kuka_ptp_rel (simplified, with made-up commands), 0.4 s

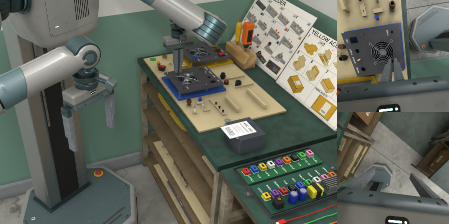R joints 67 49 -68 129 -100 102 -104, 467 -232 300, 0 0 -100, 0 -100 0, 128. L joints 68 11 129 130 -51 -80 0, 172 525 91, 0 0 -100, -47 -88 0, 8. Torso joints 839. Base. Camera 1230 -819 1027, -52 63 -57, 77 64 1

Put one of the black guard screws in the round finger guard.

L: PTP_REL {A1 -0.93, A2 0.21, A3 0.87, A4 -0.74, A5 0.86, A6 0.11, A7 -0.12}
L: GRIP(5.1)
